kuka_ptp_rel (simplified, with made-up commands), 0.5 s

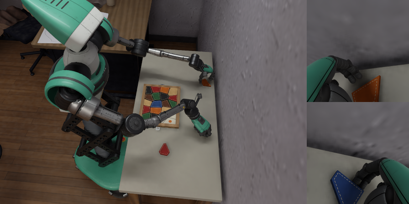R joints 61 11 -74 56 23 -71 82, 626 -89 14, 0 0 -100, 87 -50 0, 44, tips 15 14 124, 24 74 125, 6 73 125, -10 40 64, -21 39 58. L joints 48 21 -34 56 11 -64 49, 659 289 32, 1 -1 -100, -87 -49 0, 56, tips 15 -11 124, 24 -82 126, 7 -83 125, -10 -40 66, -22 -39 60. Torso joints 349. Base. Camera 422 -808 1196, -6 60 -79, 100 9 0

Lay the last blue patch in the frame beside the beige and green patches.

R: PTP_REL {A1 -0.16, A2 5.61, A3 -0.27, A4 14.21, A5 -0.10, A6 -5.82, A7 -0.36}
R: GRIP(28.6)
R: SET_index({index_x 0.1, index_y -1.0, index_z 0.1})
R: SET_ring({ring_x 0.1, ring_y -0.1, ring_z -4.0})
R: SET_little({little_x 0.5, little_y 0.0, little_z -3.5})
L: PTP_REL {A1 -0.19, A2 0.16, A3 0.03, A4 0.44, A5 0.00, A6 -0.16, A7 0.08}
L: GRIP(56.7)
